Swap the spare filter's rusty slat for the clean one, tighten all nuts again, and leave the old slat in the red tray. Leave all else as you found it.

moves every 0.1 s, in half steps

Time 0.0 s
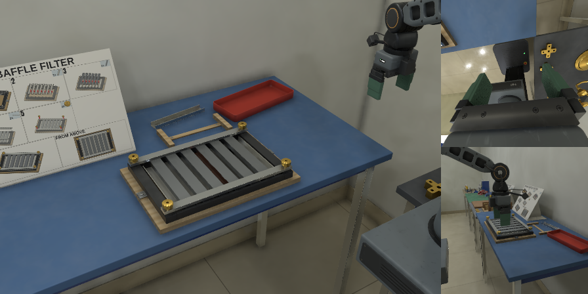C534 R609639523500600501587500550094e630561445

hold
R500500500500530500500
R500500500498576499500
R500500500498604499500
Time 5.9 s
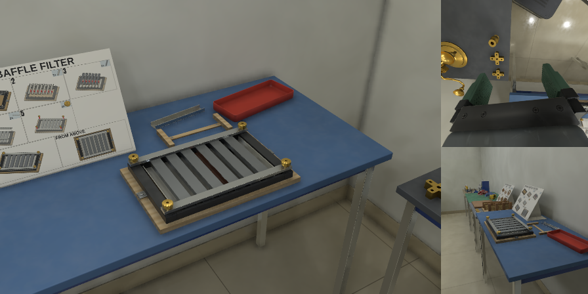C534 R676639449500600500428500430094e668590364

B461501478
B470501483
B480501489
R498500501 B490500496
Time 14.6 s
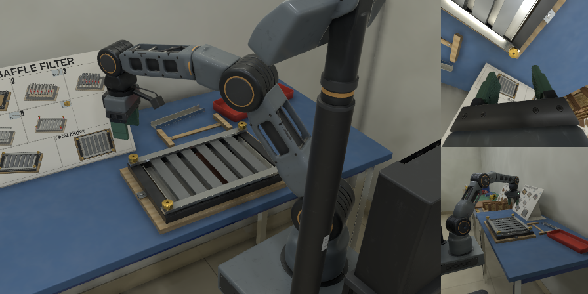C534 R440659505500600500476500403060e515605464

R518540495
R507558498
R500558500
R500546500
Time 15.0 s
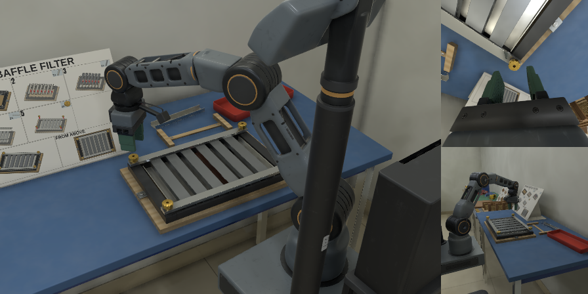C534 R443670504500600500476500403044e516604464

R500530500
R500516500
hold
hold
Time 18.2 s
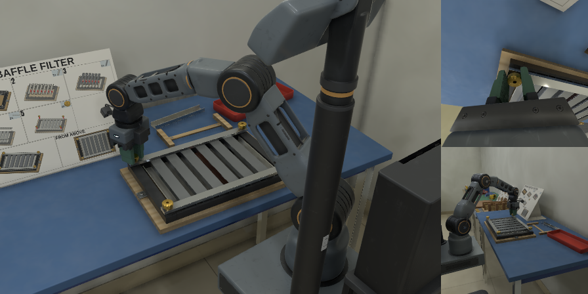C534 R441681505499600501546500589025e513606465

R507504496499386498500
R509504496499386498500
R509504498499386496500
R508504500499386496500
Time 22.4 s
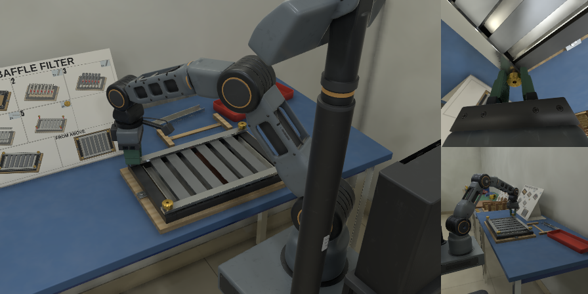C534 R442681505500600500501500400024e513606465

R500500500500492500500
R500500500500454500500
R500500500500412500500
R500500500498392499500
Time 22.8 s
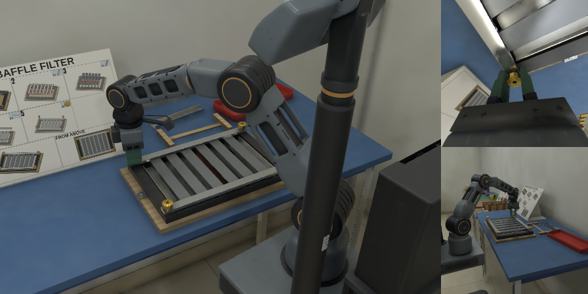C534 R442681505500600500535500406023e513606465

R500500500498388499500
R500500500498388499500
R500500500498388499500
R501500498498388499500
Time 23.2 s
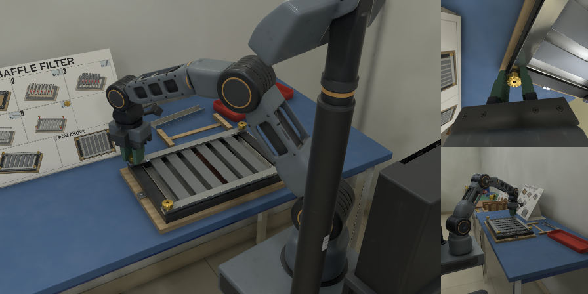C534 R442681505500600501594500465023e513606465

R501500498498388499500
R501500498496388499500
R502500499496390499500
R502500499498390499500
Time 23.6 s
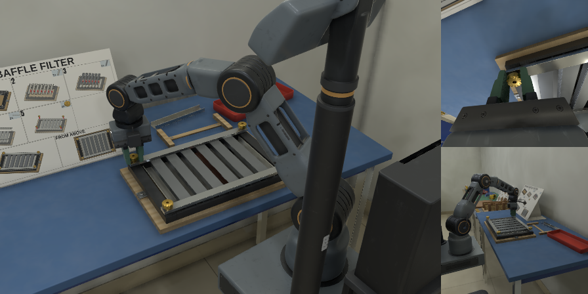C534 R442681505500600500593500537023e513606465

R502500499498388499500
R502500499498388499500
R502500499498388499500
R502500499498388499500
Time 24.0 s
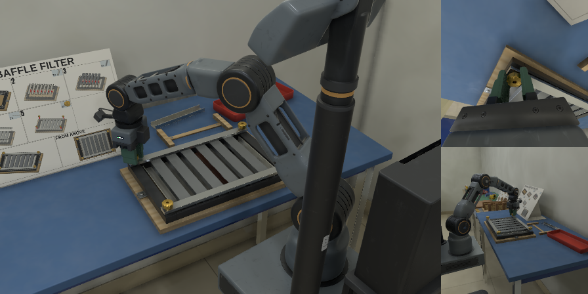C534 R442681505500600500524500597023e513606465

R502500499498390499500
R502500501498390499500
R502500501498388499500
R502500501498388499500
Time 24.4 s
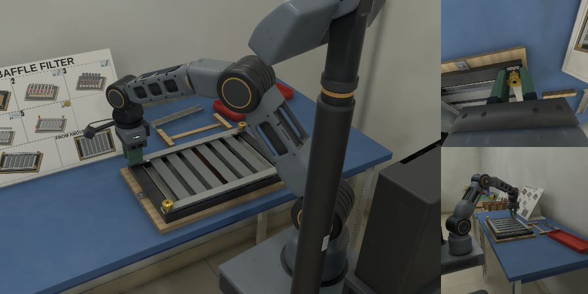C534 R442681504500600501443499582023e513606465

R502500501498388499500
R502500501498388499500
R502500501498388499500
R502500501498388499500
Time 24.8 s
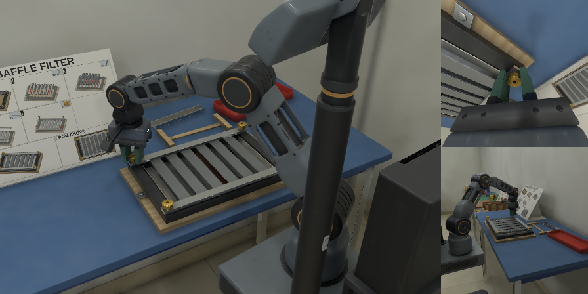C534 R442681504500600501401499512023e513606465

R502500501498390499500
R502500501498390499500
R500500500498396499500
R500500500499434498500
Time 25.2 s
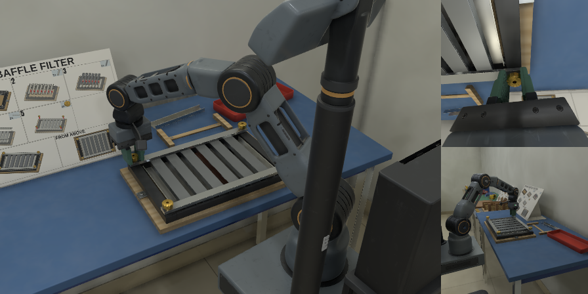C534 R442681504500600500423500436023e513606465

hold
R500500500500496500500
hold
hold
R500500500500500500510
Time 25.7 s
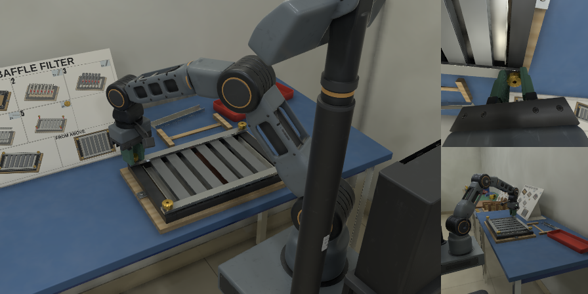C534 R442681504500600500431500428023e513606465

hold
hold
hold
R500500500500508500500
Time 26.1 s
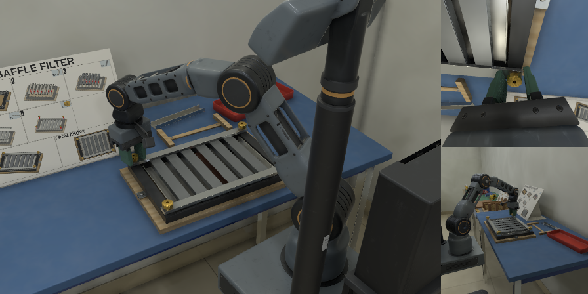C534 R442681504500600500431500428033e513606465

R500500500500548500500
R502500501500590500500
R502500501502608499500
R500500500502610499500
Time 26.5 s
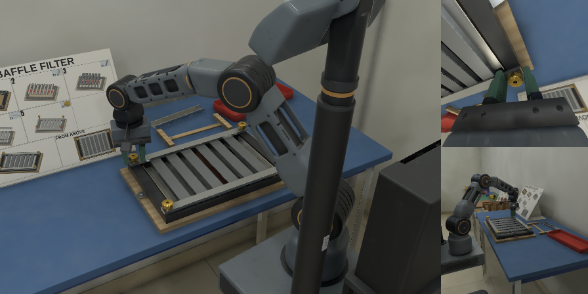C534 R442681504500600500401500486033e513606465

R498500499500612500500
R499500502500612500500
R501500502500612500500
R500500500502612501500
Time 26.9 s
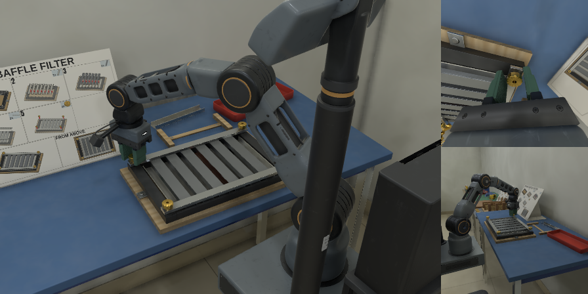C534 R442681505500600500424500565033e513606465

R500498500502612499500
R501498498501610498500
R500500500500610500500
R500500500500612500500
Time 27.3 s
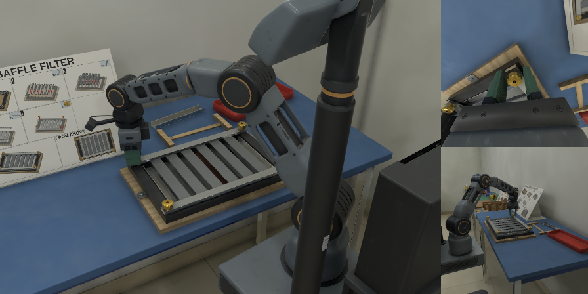C534 R442681504500600500498500600033e513606465

R500500500500612500500
R500500500502612501500
R500500500502612499500
R500500500500610500500
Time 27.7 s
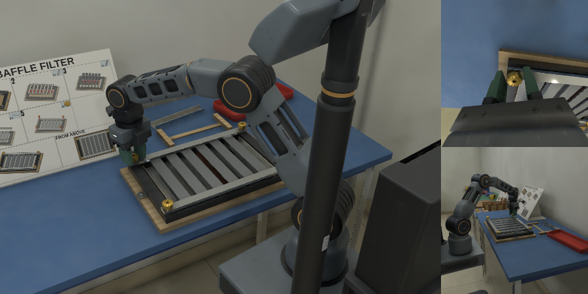C534 R442681504500600500566499575033e513606465

R500500500500610500500
R502500501500612500500
R500500500500612500500
R500500500502612501500
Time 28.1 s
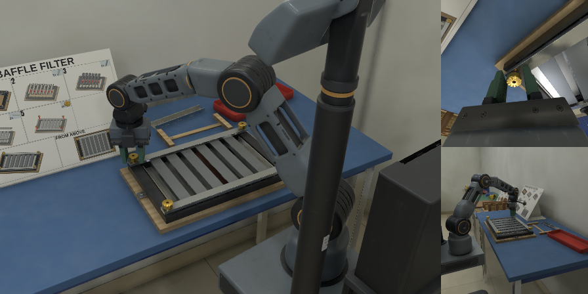C534 R442681505500600500599500490033e513606465

R500500500502612499500
R500500500501612498500
R500500500500612500500
R500500500502610501500
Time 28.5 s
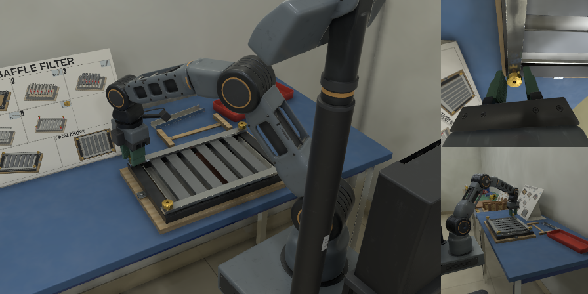C534 R442681504500600500566500425033e513606465

R500500500502610501500
R500500500500604500467
R500498500500564500500
R500500500500522500500
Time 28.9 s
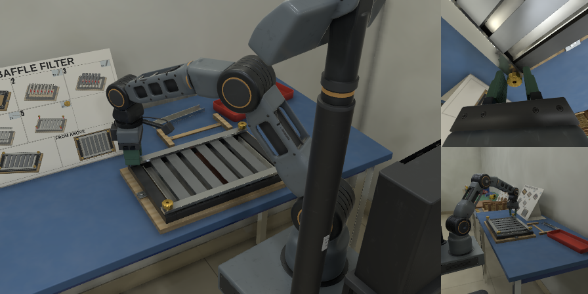C534 R442681504500600500502500400028e513606465

R500500500
R500500500500500500500
hold
R500500500500492500500
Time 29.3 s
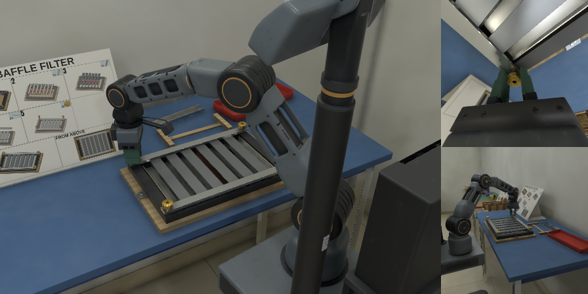C534 R442681505500600500502500400023e513606465

R500500500500452500500
R500500500500412500500
R500500500500392500500
R500500500498388499500
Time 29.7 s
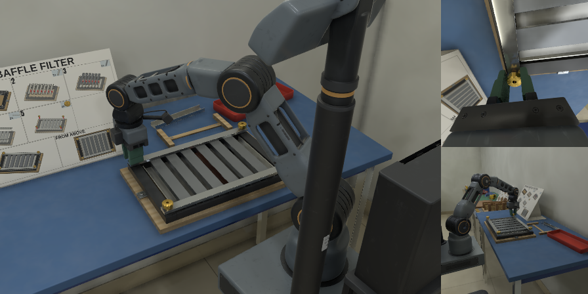C534 R442681505500600501563500422023e513606465

R500500500498388499500
R500500500498390499500
R500500500498390499500
R500500500498388499500
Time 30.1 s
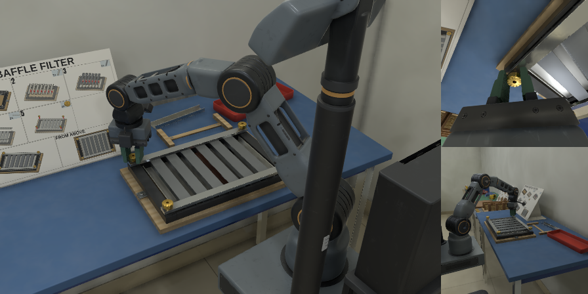C534 R442681505500600501600500495023e513606465

R500500500498388499500
R502500499496388499500
R502500499496388499500
R502500501498388499500
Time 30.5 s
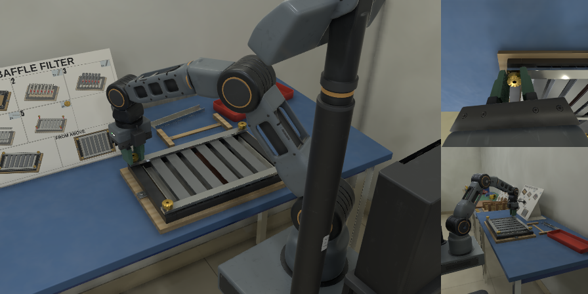C534 R442681505500600500570500572023e513606465

R502500501498388499500
R502500501498388499500
R502500501498390499500
R502500501498390499500
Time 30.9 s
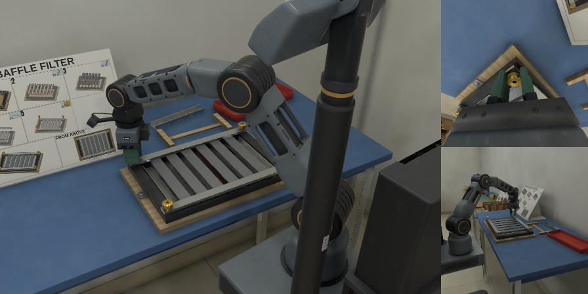C534 R442681505500600500503500600023e513606465

R502500501498388499500
R502500501498388499500
R502500501498388499500
R502500501498388499500
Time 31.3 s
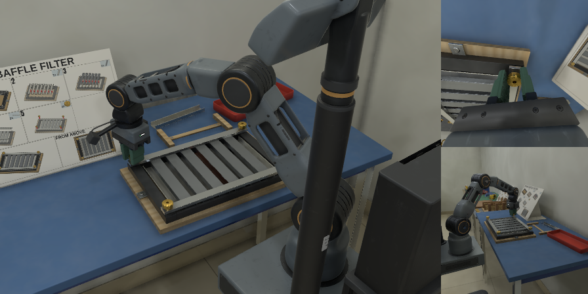C534 R442681504500600501420499560023e513606465

R502500501498388499500
R502500501498388499500
R502500501498390499500
R502500501498390499500
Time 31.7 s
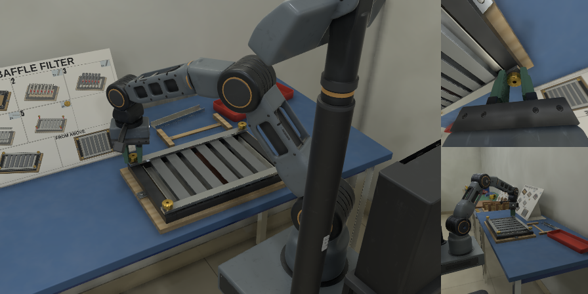C534 R442681504500600501402500481023e513606465

R502500501498388499500
R502500501498396499500
R502500501498436499500
R500500500499478498500
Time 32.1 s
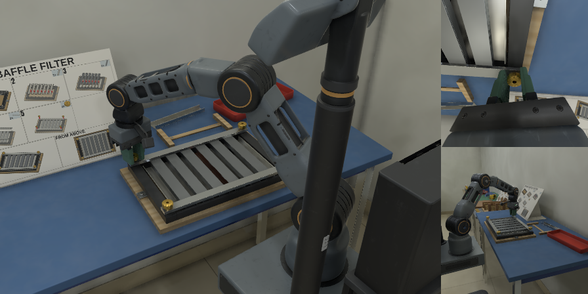C534 R442681504499600500429500429023e513606465

hold
R500500500500500500500
hold
hold
R502500501500500500510
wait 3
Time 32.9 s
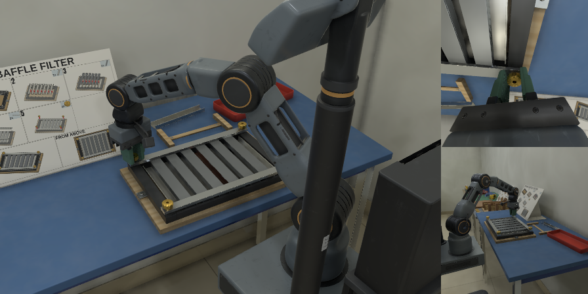C534 R442681504500600500430500428023e513606465

hold
R500500500
R498500499500508500500
R500500500500546500500
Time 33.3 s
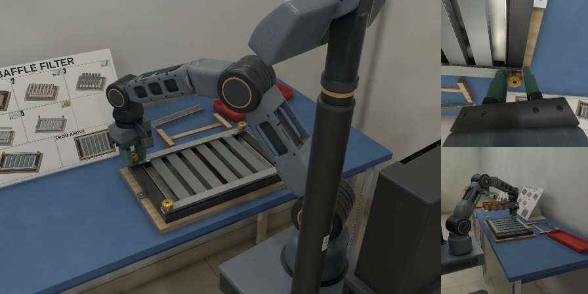C534 R442681504500600500426500433033e513606465

R500500500500588500500
R500500500500608500500
R500500500502612499500
R500500500502612499500
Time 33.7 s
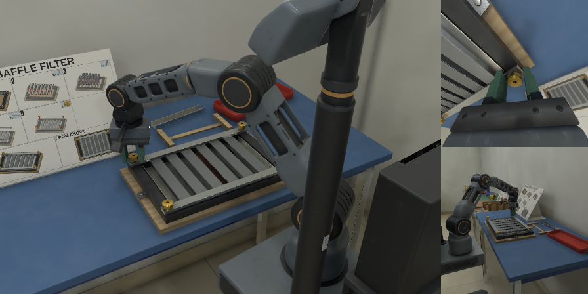C534 R442681504500600500400500507033e513606465

R500500500500612500500
R500500500500612500500
R500500500500610500500
R500500500500610500500
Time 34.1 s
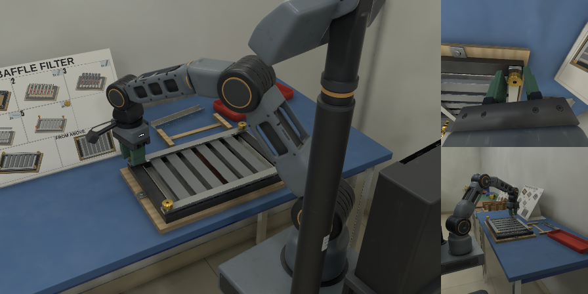C534 R442681504500600500439500579033e513606465

R500500500501612498500
R500498500502612499500
R500500500502612501500
R502500501500612500500
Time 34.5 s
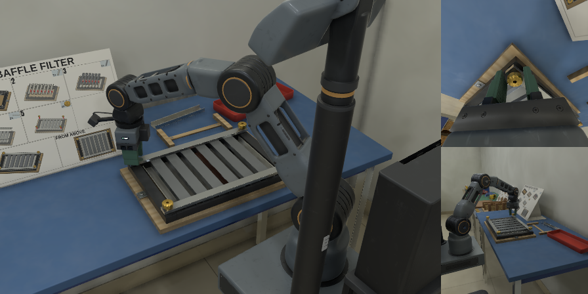C534 R442681504500600501509500600033e513606465

R499500502500610500500
R500500500500610500500
R500500500500612500500
R500500500501612498500
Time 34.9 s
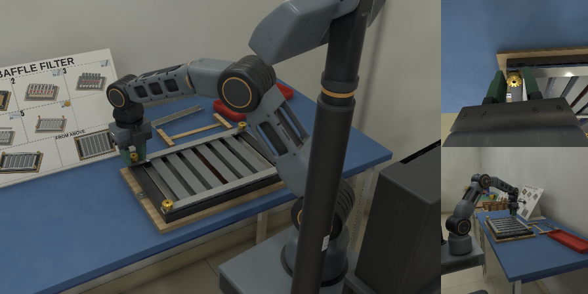C534 R442681505500600500580500559033e513606465

R500500500501612498500
R500500500502612501500
R500498500502610501500
R500500500500610500500
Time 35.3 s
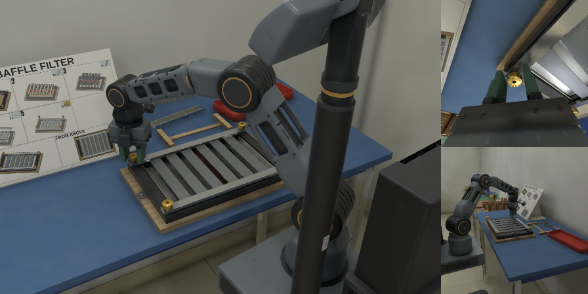C534 R442680504500600500595500469033e513606465

R500500500500612500500
R502500501502612499500
R500500500502612499500
R500500500500612500500
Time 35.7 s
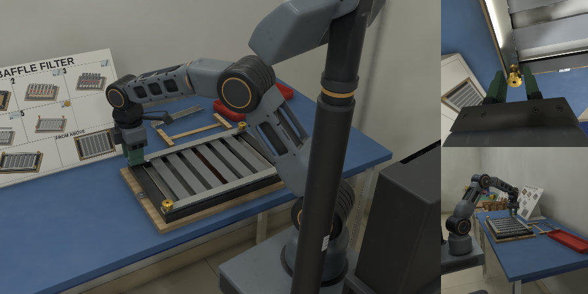C534 R442681504500600500540500408033e513606465

R500500500500604500467
R500500500500564500500
R500500500502522501500
hold
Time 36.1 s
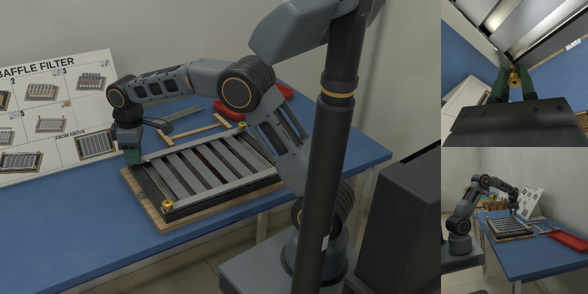C534 R442681505500600500501500400024e513606465

hold
hold
R500498500500492500500
R500498500500452500500
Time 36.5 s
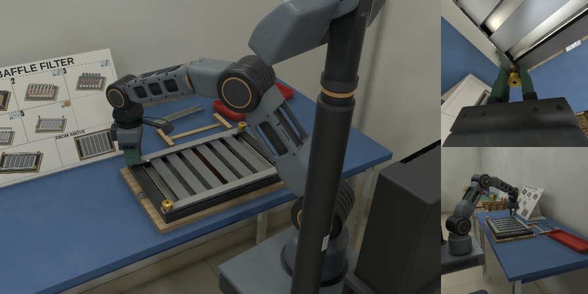C534 R442681505500600500508500400023e513606465

R500498500500410500500
R500498500498392499500
R500498500498390499500
R500498500498390499500
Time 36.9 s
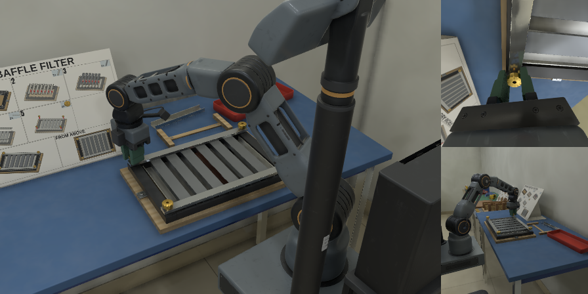C534 R442681505500600501571500429023e513606465

R500498500498388499500
R500498500498388499500
R500498500498388499500
R500498500498388499500
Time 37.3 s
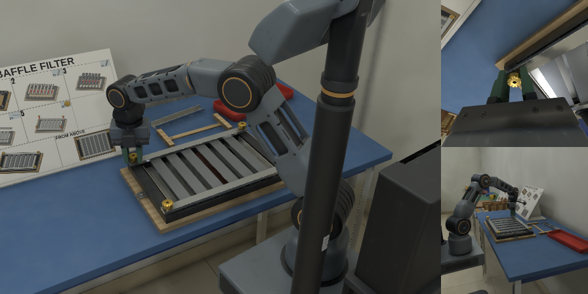C534 R442681505500600501599500517023e513606465

R502498501498388499500
R502498501498388499500
R502498499499390498500
R502498499499390498500
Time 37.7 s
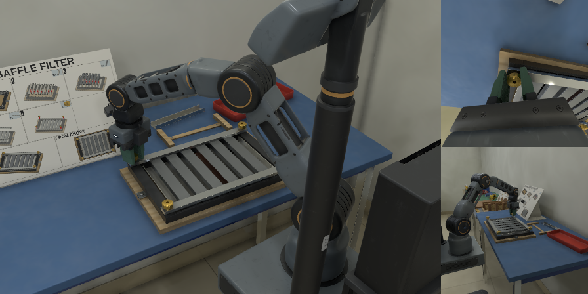C534 R442681505499600501553500585023e513606465

R502498499499388498500
R502498501499388498500
R502498501498388499500
R502498501498388499500
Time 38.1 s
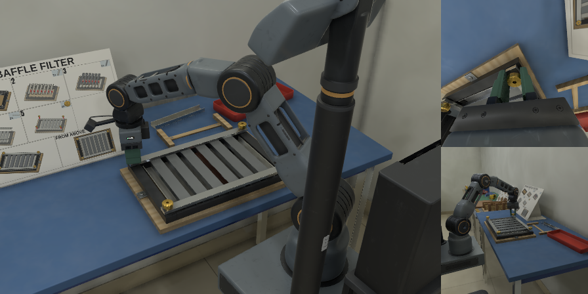C534 R442681505500600501472499596023e513606465

R502498501498388499500
R502498501498388499500
R502498501498388499500
R502498501498390499500
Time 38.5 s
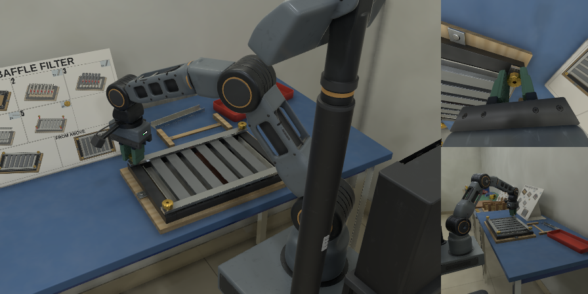C534 R442681504499600501414499551023e513606465

R502498501498390499500
R502498501498388499500
R502498501499388498500
R502498501498388499500
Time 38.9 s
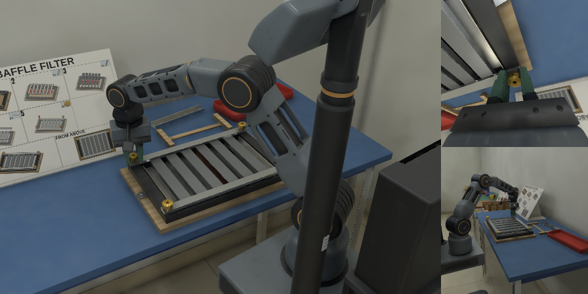C534 R442680504500600500408500460023e513606465

R500498500498396499500
R500498500500436500500
R500498500500478500500
hold
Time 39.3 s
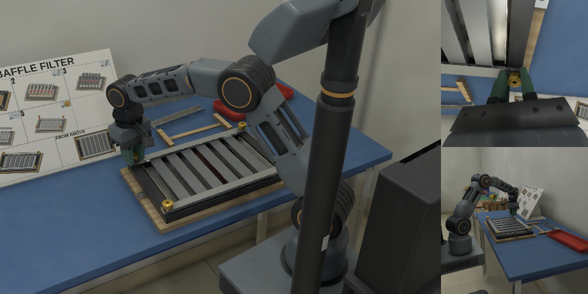C534 R442680504500600500430500428023e513606465

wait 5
R502496501500500500510
hold
hold
hold
R500498500
hold
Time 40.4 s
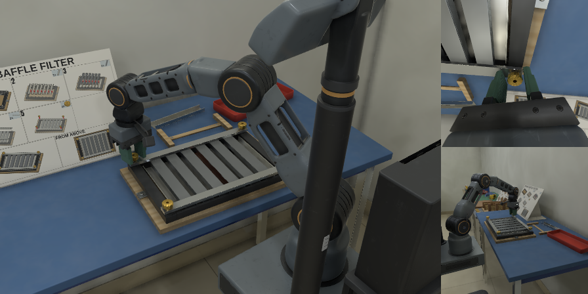C534 R442680505500600500430500428033e513606465

R500502500500524500500
R500500500500570500500
R500500500501602498500
R500500500501610498500
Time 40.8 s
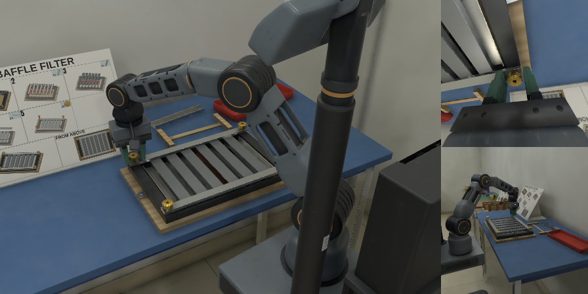C534 R442680505500600500406500466033e513606465

R500500500502610501500
R500500500502612501500
R500500500500612500500
R500500500500612500500
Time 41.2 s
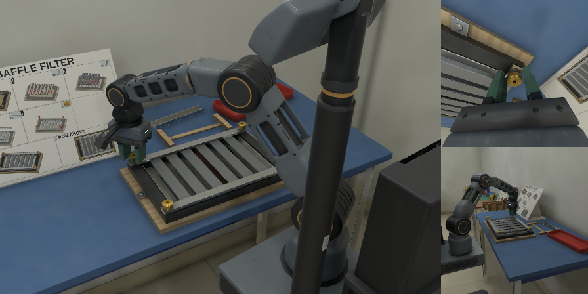C534 R442680505500600500408500538033e513606465

R502500501500612500500
R500500500501610498500
R500500500501610498500
R500500500502612501500
